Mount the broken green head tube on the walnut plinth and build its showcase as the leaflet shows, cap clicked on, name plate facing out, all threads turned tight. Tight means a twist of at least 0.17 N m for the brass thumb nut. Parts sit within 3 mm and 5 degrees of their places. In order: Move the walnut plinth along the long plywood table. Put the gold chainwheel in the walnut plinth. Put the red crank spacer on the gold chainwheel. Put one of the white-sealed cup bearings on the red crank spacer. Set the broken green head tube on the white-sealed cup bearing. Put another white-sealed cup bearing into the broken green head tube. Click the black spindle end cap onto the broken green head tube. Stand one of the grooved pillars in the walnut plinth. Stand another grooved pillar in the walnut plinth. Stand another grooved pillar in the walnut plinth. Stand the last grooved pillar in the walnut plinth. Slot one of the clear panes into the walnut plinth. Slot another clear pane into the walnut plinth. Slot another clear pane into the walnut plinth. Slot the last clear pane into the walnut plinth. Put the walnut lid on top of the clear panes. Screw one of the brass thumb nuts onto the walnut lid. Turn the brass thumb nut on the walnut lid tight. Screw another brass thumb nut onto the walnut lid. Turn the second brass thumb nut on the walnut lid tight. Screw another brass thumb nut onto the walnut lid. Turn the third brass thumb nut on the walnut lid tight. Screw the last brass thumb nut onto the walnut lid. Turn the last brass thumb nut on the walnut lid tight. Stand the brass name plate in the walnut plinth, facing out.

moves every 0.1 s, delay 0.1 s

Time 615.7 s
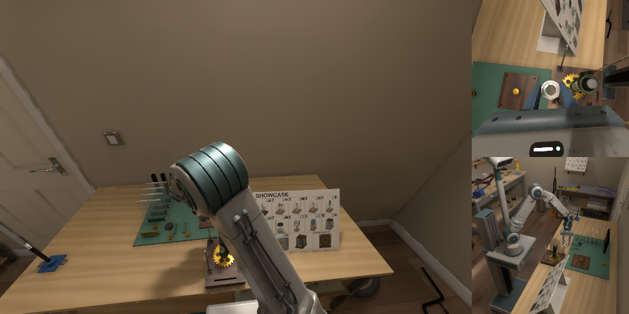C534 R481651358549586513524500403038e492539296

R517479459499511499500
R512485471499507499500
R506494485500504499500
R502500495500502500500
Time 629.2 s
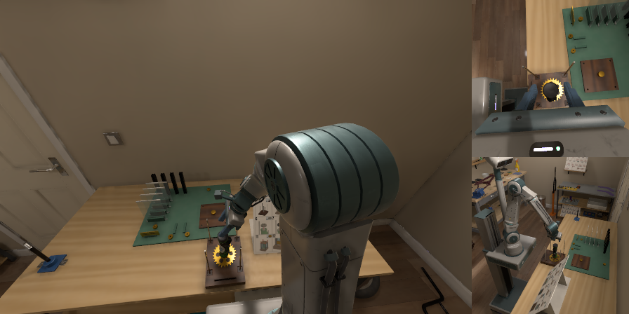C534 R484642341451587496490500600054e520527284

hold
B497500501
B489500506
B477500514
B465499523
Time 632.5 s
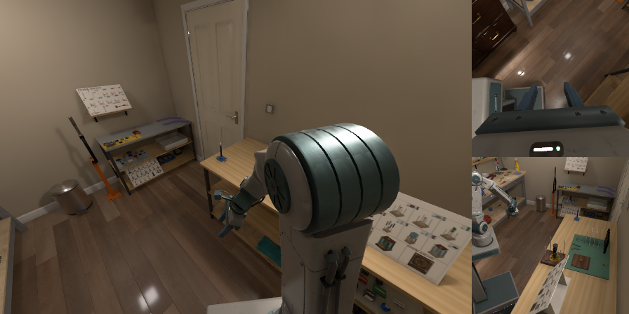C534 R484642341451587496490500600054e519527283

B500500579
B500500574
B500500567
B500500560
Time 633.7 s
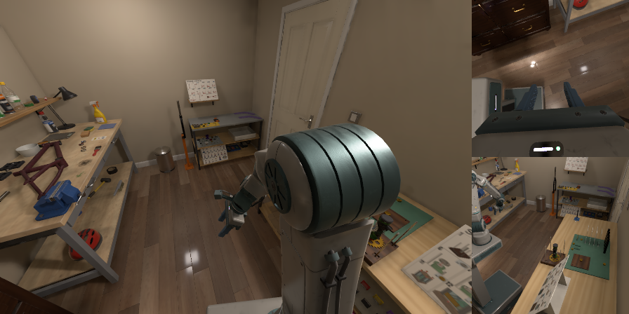C534 R484642342451587496490499600054e520527285

B535500513
B546501518
B555501522
B562501524
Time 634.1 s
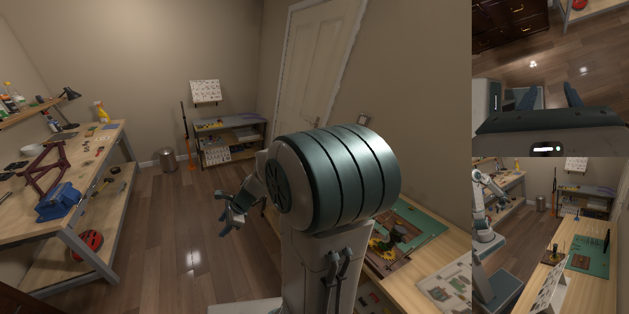C534 R484642341451587496490499600054e519527287

R499501501 B566502524
B568502526
B567502525
B563501522
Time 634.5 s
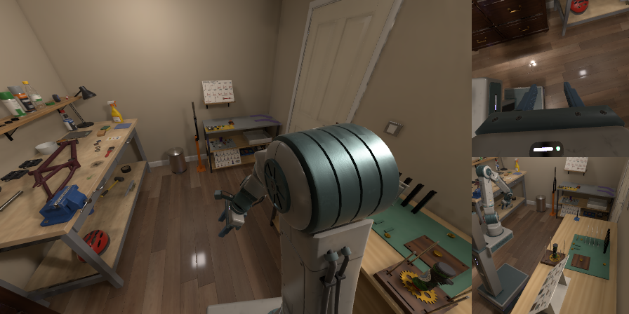C534 R484642341451587496490500600054e519527287

B557501521
B550501519
R501499499 B540501516
B528501510
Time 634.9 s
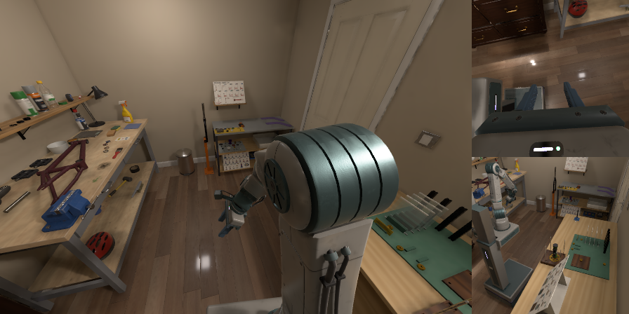C534 R484642341451587495490500600054e519527285

B515500504
B505500499
B502500493
B504500486
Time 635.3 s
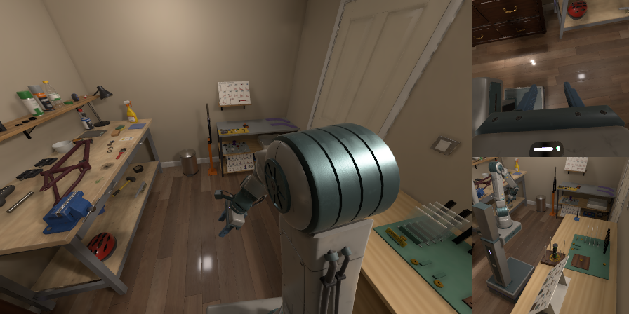C534 R484642341451587495490500600054e520527284

B509500477
B512500470
B515500463
R501500501 B517500456
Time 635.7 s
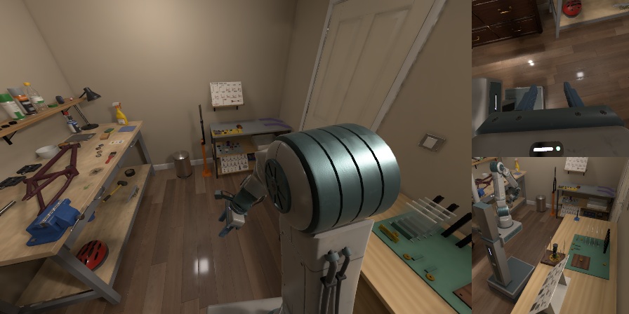C534 R484642341451587496490500600054e520527285

B520499449
B522499443
B524499438
B526499433
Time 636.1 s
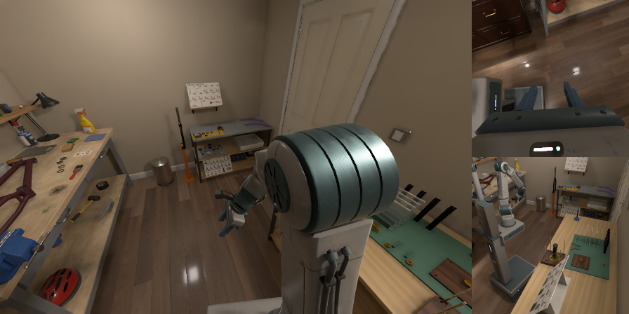C534 R484642342451587496490500600054e520527285

B528498427
B530498422
B532498418
R501500500 B533497416
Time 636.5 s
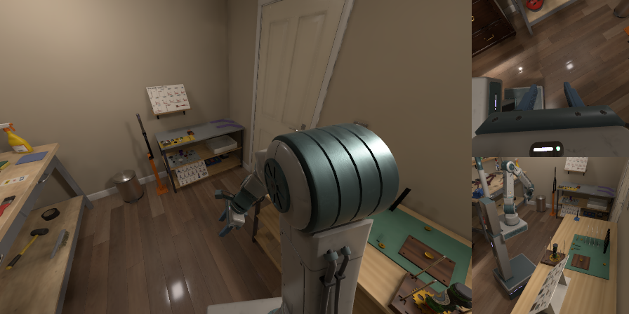C534 R484642342451587496490500600054e521527286

B534497412
B534497412
B535497412
B535497411
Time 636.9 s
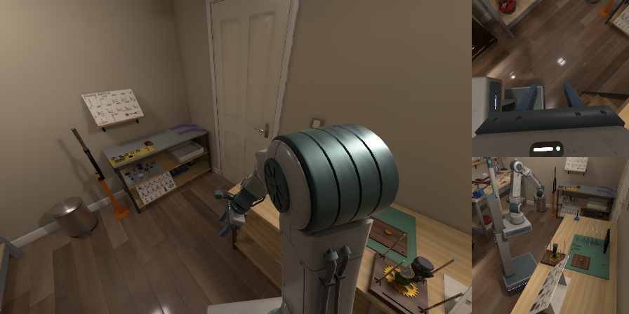C534 R484642342451587496490500600054e521527286

B535497411
B535497412
B534497414
B533497416
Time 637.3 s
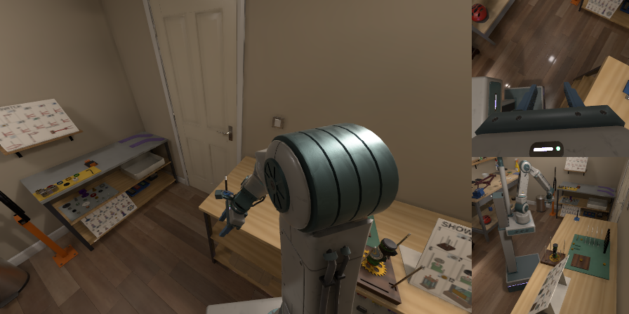C534 R484642342451587496490500600054e521527286

B532497419
B531497423
B529497428
B527497433
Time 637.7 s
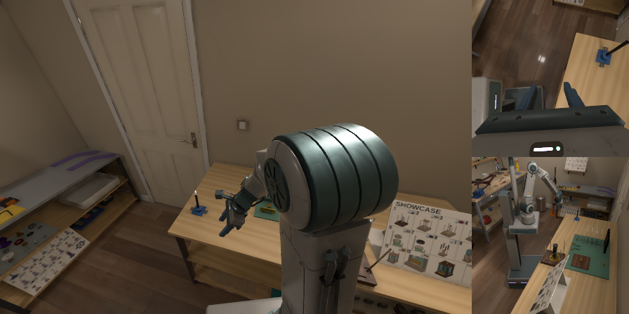C534 R484642342451587495490500600054e521527286

B526498439
B524498445
B521498450
B518498454
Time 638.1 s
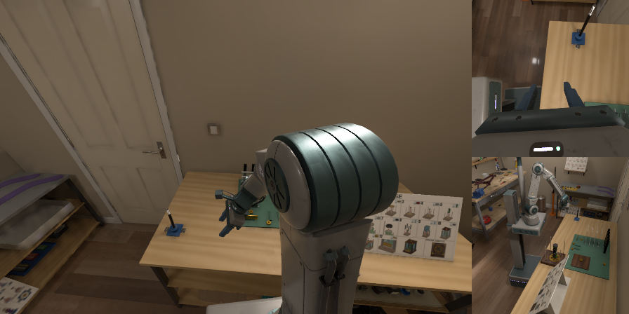C534 R484642342451587495490500600054e520527285

R500500499 B515498461
B512499468
R499500499 B510499476
B507499482
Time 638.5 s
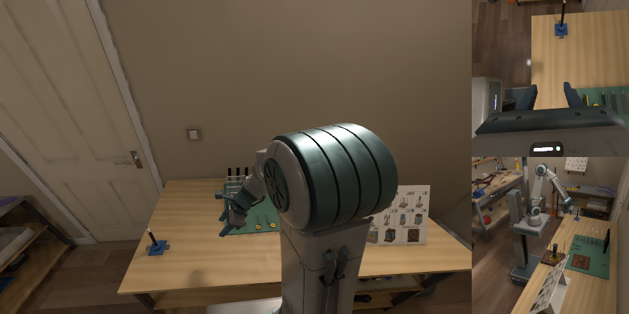C534 R484642342451587495490500600054e520527284

B504499489
hold
hold
hold
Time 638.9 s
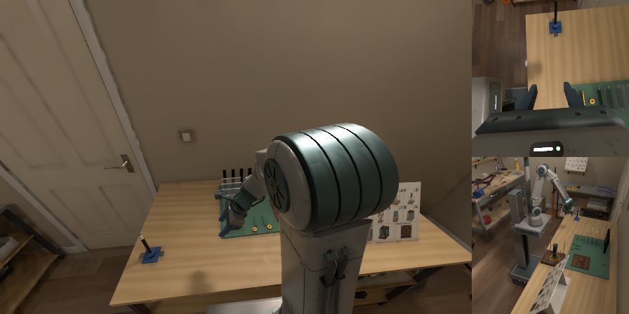C534 R484642341451587495490500600054e520527284

hold
R505501514500496498500 B500500500
R510502529501490495496
R515503546502484492500
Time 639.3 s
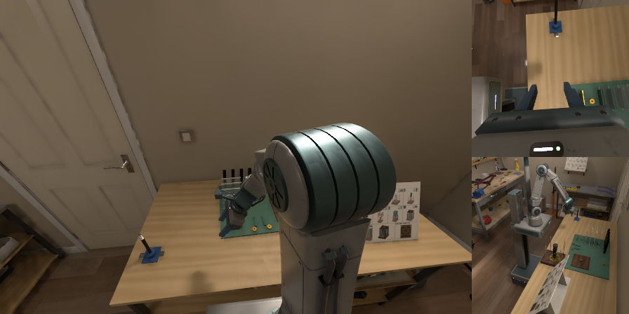C534 R485643345453588494486500599054e515529289

R518503554503481491497
R520504558504478490500
R520504559505476489497
R521504560506475488500
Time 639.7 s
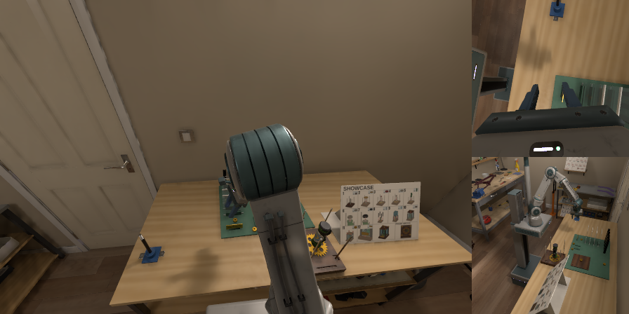C534 R493644367468594486458499591044e504538306

R521503560508474489497e483528538
R521503560509473490500
R521503561510472490497
R520503562512472491500
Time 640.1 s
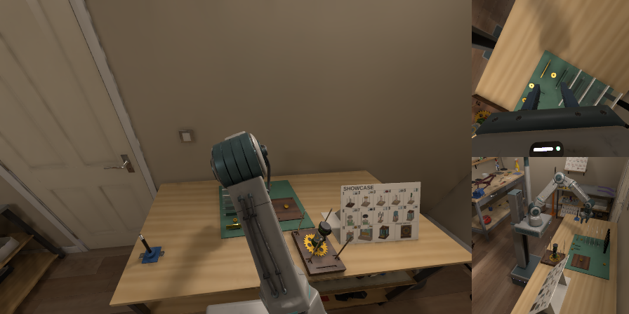C534 R502645392489599488427500569038e499550322

R520503563513473493500
R519502563513473494500
R519502563514474495500
R517503563514475497500
